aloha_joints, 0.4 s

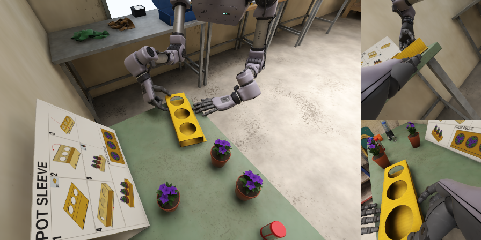R joints 34 -11 86 28 -100 24, 574 -42 908, -40 62 -67, 91 21 -35, 43, tips 14 7 124, 24 85 126, 5 43 74, -11 40 66, -27 37 59. L joints -2 7 114 54 -71 -50, 466 144 806, 24 -33 -91, -53 75 -41, 30, tips 56 -104 74, 31 -145 95, 5 -153 102, -20 -145 96, -44 -123 85. Torso joints 415. Base. Camera 1053 299 1445, -57 -33 -75, -45 89 -4
[-0.029, 0.119, 1.990, 0.936, -1.245, -0.879, 0.32, 0.056, -0.104, 0.074, 0.031, -0.145, 0.095, 0.005, -0.153, 0.102, -0.020, -0.145, 0.096, -0.044, -0.123, 0.085, 0.586, -0.191, 1.504, 0.495, -1.738, 0.416, 0.44, 0.014, 0.007, 0.124, 0.024, 0.085, 0.126, 0.005, 0.043, 0.074, -0.011, 0.040, 0.066, -0.027, 0.037, 0.059, 0.415, 0.000, 0.000, 0.000]

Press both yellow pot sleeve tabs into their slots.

[-0.023, 0.104, 1.985, 0.901, -1.274, -0.869, 0.16, 0.056, -0.104, 0.074, 0.030, -0.145, 0.095, 0.005, -0.143, 0.112, -0.020, -0.145, 0.098, -0.044, -0.124, 0.084, 0.605, -0.169, 1.477, 0.518, -1.729, 0.412, 0.49, 0.015, 0.004, 0.124, 0.024, 0.088, 0.125, 0.005, 0.043, 0.074, -0.011, 0.040, 0.066, -0.027, 0.037, 0.059, 0.415, 0.000, 0.000, 0.000]
